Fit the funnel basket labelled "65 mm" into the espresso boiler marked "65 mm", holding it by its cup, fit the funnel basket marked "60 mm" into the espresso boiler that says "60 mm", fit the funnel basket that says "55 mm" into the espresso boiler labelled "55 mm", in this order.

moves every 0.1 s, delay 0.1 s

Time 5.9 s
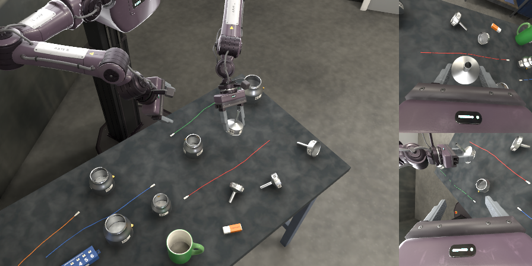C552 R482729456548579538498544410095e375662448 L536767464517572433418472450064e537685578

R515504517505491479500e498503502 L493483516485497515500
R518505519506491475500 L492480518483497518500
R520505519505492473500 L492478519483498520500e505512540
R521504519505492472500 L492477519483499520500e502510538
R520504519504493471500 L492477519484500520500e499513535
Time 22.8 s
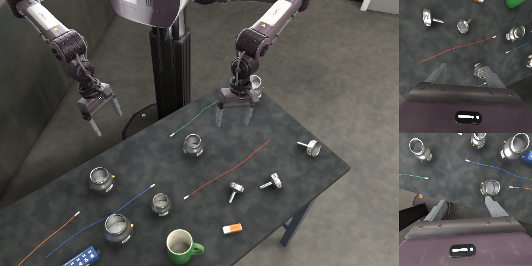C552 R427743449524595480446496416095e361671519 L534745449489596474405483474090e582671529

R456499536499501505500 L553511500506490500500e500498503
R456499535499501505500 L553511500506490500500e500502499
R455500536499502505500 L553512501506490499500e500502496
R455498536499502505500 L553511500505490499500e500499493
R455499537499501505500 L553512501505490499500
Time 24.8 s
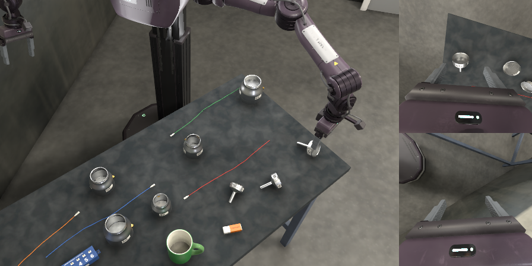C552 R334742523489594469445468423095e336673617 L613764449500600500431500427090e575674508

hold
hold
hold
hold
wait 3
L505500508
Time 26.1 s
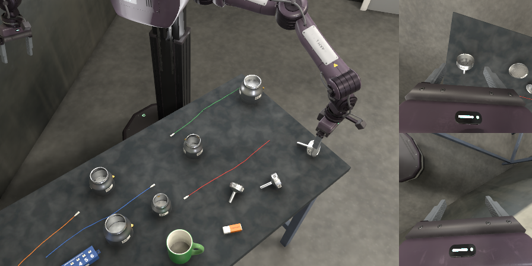C552 R333742524487594469445468423095e337673618 L615770452500600501432500427090e575675509

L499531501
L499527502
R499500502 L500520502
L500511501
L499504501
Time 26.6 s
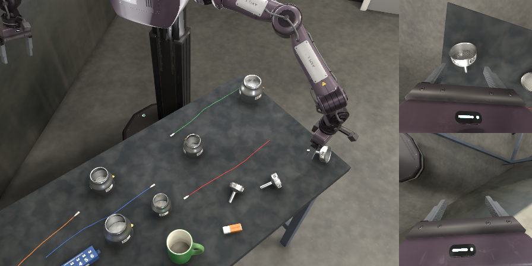C552 R333742524487594469445468423095e337673618 L615786452500600501432500427090e572680503

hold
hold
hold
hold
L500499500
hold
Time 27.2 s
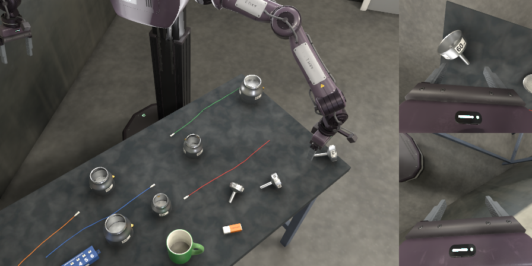C552 R333742524487594469445468423095e337673618 L615787452500600501432500427090e572681503

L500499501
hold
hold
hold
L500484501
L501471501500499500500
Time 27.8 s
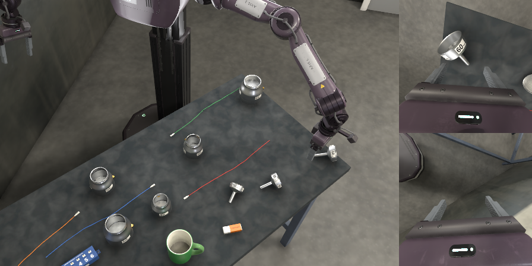C552 R333742524487594469445468423095e337673618 L615786452500600501432500427090e572681502

L504471501499494499500
L509478500499488497500
L519486498499479495500
L527493496498472494500
L529497496497469494500e487510481
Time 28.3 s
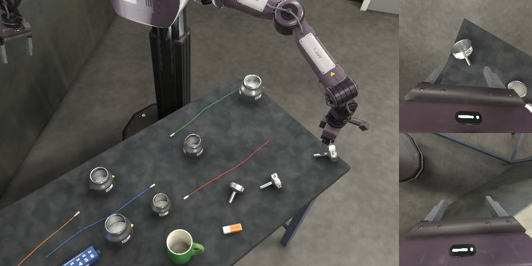C552 R333742524487594469445468423095e337673618 L622774451505600499452502412090e573677505

L528499496497470494500e483512478
L521504497497478494500e482520479
L513512498497486496500e483526484
L507522502499492498500e486526491
L502526501e489524496
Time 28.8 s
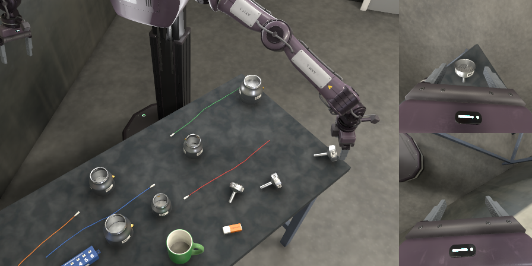C552 R333742524488594469445468423095e337673618 L634778449514599499493500400090e565687494

L500521501e493518500
L500513501e496511501
L500505501e498506500
Le500501500
hold
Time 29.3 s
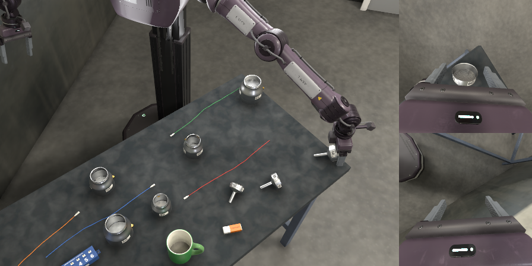C552 R333742524487594469445468423095e337673618 L634787449515599499493500400090e561695494

L499499502
hold
hold
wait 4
L499498502
hold
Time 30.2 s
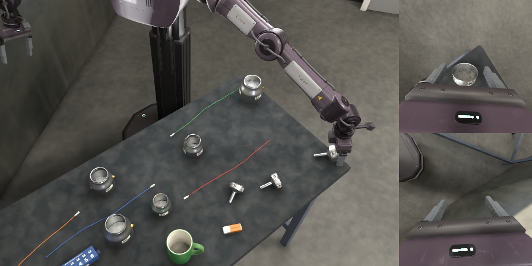C552 R333742524487594469445468423095e337673618 L634787449515599499493500400090e562695494

hold
hold
L499499501500500500460
L499499501500500500460
L499499501500500500460
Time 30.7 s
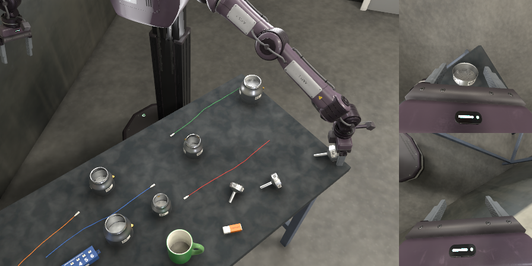C552 R333742524487594469445468423095e337673618 L634787449515599499493500400090e562695494

L499499501499500500460
L499499502499500500460
L500498502500500500460
L499499501500501500490
L499499501500500500490
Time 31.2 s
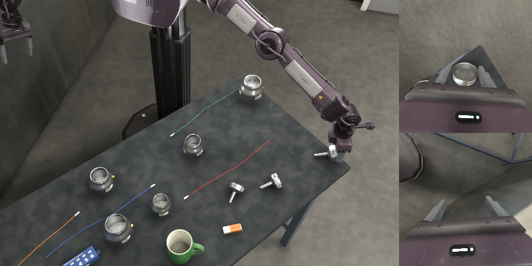C552 R333742524487594469445468423095e337673618 L634787449515599499493500400061e562694494

L499494503500499499490
L495486505e509483503
L490478507500500501500e520469515
L486472508500501501500e530462529
L485467506499502501500
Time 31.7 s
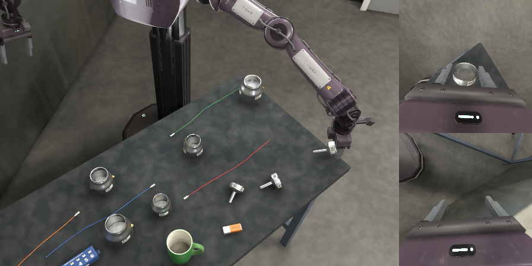C552 R333742523488594469445468423095e337673618 L631781450515599499494500400061e567687497

L480467501498504501500
L471473494497506502500
L462475487495509502500
L454475482493512502500
L450475480492514502500
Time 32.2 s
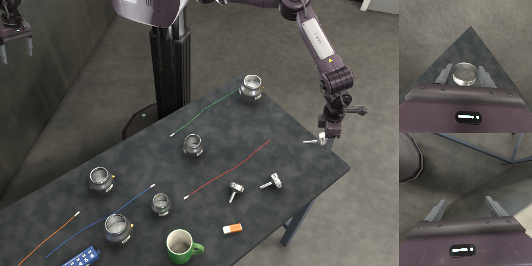C552 R333742524488594469445468423095e337673618 L616765447513599491481493402061e578670515

L449475479491515503500
L448476479491515502500e504497516
L448478479491514501500e503500513
L448480478491514501500e501498506
L448481479491514500500
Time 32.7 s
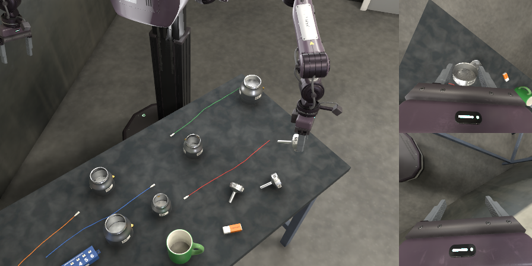C552 R333742524487594469445468423095e337673618 L588752435505596472456477413061e580665525

L448482479490514499500
L448483479490514499500
L448484479490514499500
L449485478490514498500
L449487479489513497500
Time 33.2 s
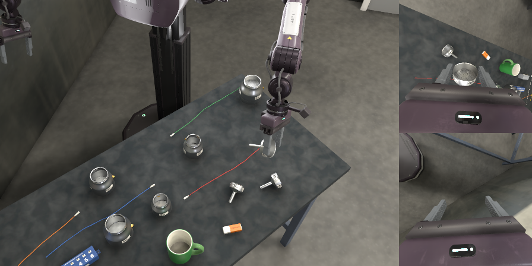C552 R333742524488594469445468423095e337673618 L559743422497589454434464434061e580665525

L449488479489513497500
L448490479489513497500
L448491479489512497500
L449492480489512496500
L449494480488512495500
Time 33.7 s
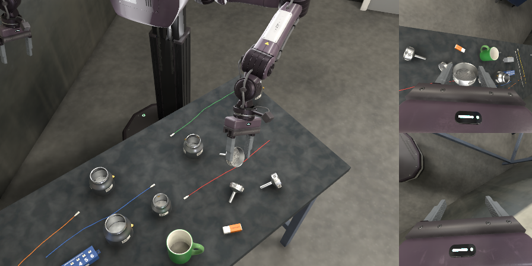C552 R333742524488594469445468423095e337673618 L530738410490578438418458460061e578669516

L449495480488511495500
L449496480488510495500
L449498479488510494500
L449499480488510494500
L449500480488510494500
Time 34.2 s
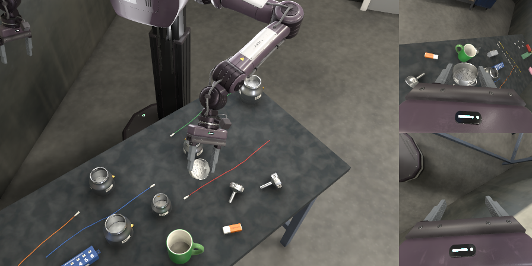C552 R333742524488594469445468423095e337673618 L501736398483564425408462488061e571677501

L450502480487510494500
L450504480487509493500e473519473
L450505480487508493500e469519473
L450505480486508493500e466518474
L450507481486508492500e462517475
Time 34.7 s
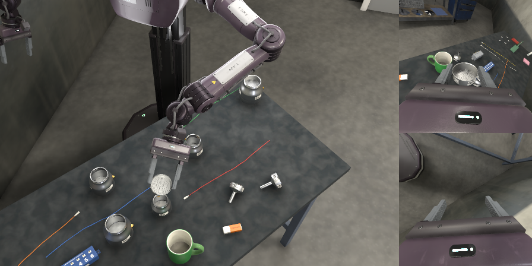C552 R332742524488594469445468423095e337673618 L473739386476548415404474512061e557687486

L450508480486507492500e457517476
L450511481486507492500e452517478
L454511482487506492500e452515482
L460509484489505493500e453511485
L471507488491503495500
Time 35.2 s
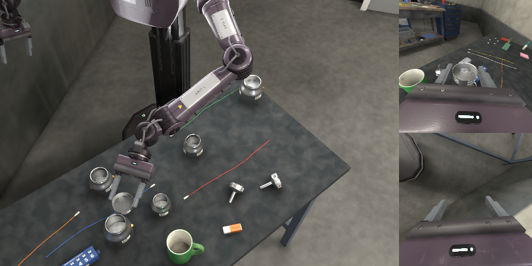C552 R332742524488594469445468423095e337673619 L445745375471530409404494528061e534696474

L482504493494502497500
L492502497
L499500500499501500500
hold
hold
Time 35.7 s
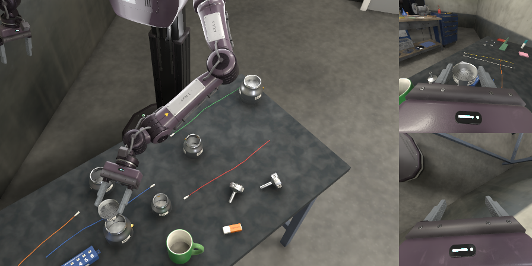C552 R332742524488594469445468423095e337673619 L438746372470524408405500531061e522699472

hold
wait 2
L503499500
hold
L503500500
hold
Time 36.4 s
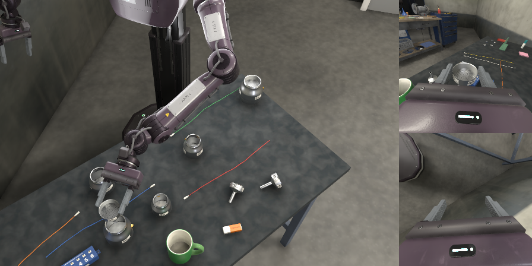C552 R332742524488594469445468423095e337673619 L438747372470524408405500531061e523699472

hold
L501506501
L501515501
L502525501
L501531501
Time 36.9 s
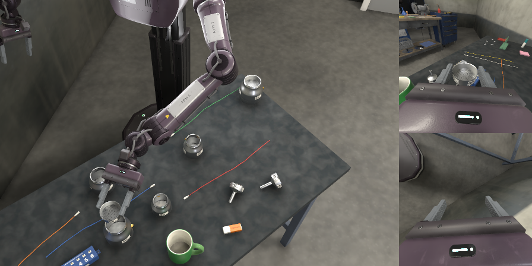C552 R332742524488594469445468423095e337673619 L438750372470524408405500531061e521701472

L501532501
L501527501e481512504
L502519501
L502513501
L502511501
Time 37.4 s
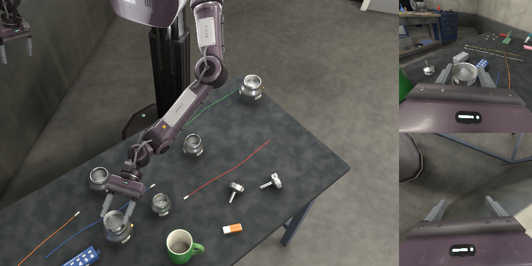C552 R332742524488594469445468423095e337673619 L438766371469524408405500532061e513708475

L501509501
L501507501
L501503501
hold
hold
